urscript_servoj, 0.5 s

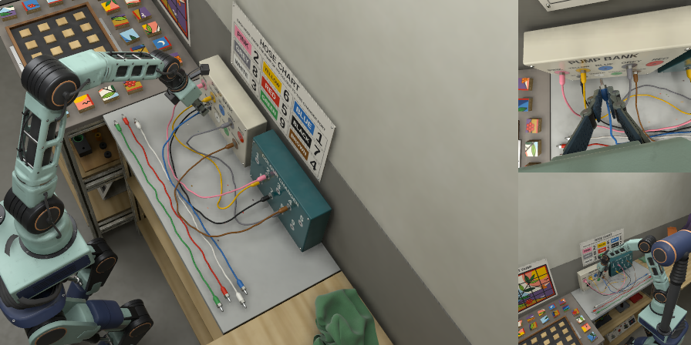R joints -13 18 1 107 -7 31 13, 584 115 174, 41 4 -91, 8 -100 -1, 14. Torso joints 316. Base. Camera -12 -875 1543, 37 42 -83, 81 -58 6
servoj([-0.2219, 0.3162, 0.0115, 1.8699, -0.1137, 0.5339, 0.2350])
rq_move(228)
set_torso([0.316])
set_base([0.000, 0.000, 0.0000])

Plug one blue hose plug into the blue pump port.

servoj([-0.3427, 0.4197, -0.1026, 1.8152, -0.2080, 0.5101, 0.5157])
rq_move(255)
